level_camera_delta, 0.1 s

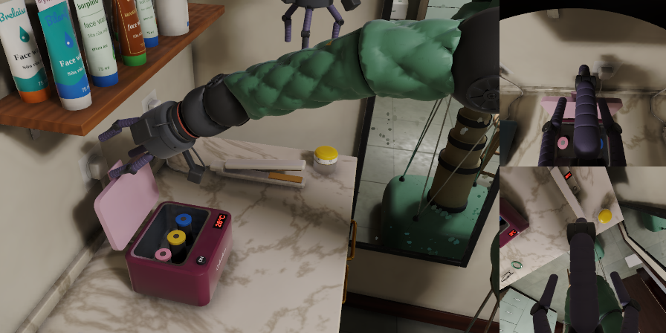R 124 313 886, 0 100 0, 26 0 97, 102. L -230 411 628, -82 53 22, -3 -42 91, 62. Camera 677, 0 57 82, 100 0 0

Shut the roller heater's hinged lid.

R500500500500500500500 L496505501
